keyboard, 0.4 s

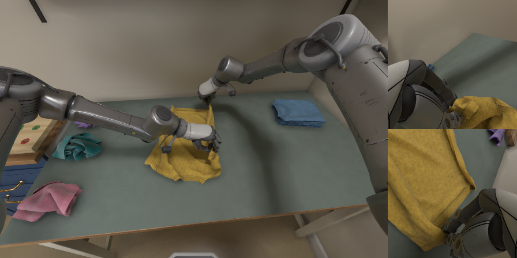R 80 495 674, 23 86 46, -97 25 0, 0, tips 21 60 129, 28 66 138, 6 46 130, -11 51 131. L 63 499 365, 33 94 3, -94 33 -10, 0, tips 18 -48 131, 24 -63 135, 6 -61 134, -12 -58 132. Base. Head 0 46. Camera 1347, 0 72 69, 100 0 0

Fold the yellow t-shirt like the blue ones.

R> a26 f17 w2 l5 L> a24 f16 w2 i1 l6
